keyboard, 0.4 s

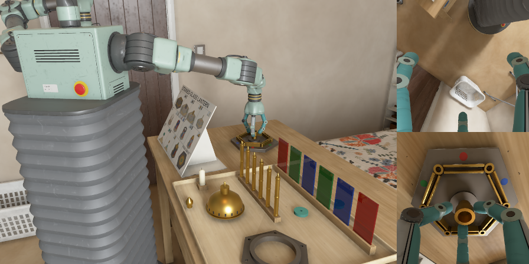R 237 531 1378, 0 100 -1, 70 0 -71, 39, tips 0 -27 146, 24 14 146, -24 14 147. L -490 167 1445, 0 100 0, -1 0 -100, 142, tips 0 82 147, 71 -41 147, -71 -41 147. Base. Camera 1371, -1 35 93, 100 4 0

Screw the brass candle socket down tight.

R> q47 x1
